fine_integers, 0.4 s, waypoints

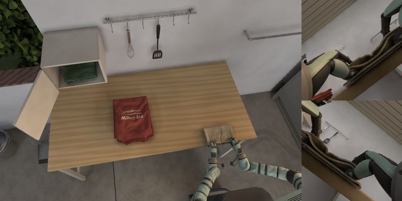R 514 -72 825, 88 22 -43, 44 0 90, 0, tips 15 34 104, 18 47 105, 4 46 104. L 511 66 825, 88 -20 -43, -44 0 -90, 0, tips 13 -35 103, 18 -47 105, 2 -46 104. Base. Camera 145 582 2335, 46 -7 -89, -15 -99 0
51400,-7206,82544,14664,16910,11572,2,1469,3382,10408,1833,4706,10532,370,4583,10419,51070,6582,82493,-14801,16741,-11386,0,1341,-3510,10309,1802,-4721,10516,153,-4626,10417,0,0,0

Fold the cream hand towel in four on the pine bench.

50185,-7267,82558,14662,16909,11580,24,1783,6767,8382,1585,2332,9223,413,3560,9849,49954,6615,82471,-14803,16743,-11380,0,1738,-6594,8447,1578,-2323,9212,418,-3657,9924,-5,-14,3
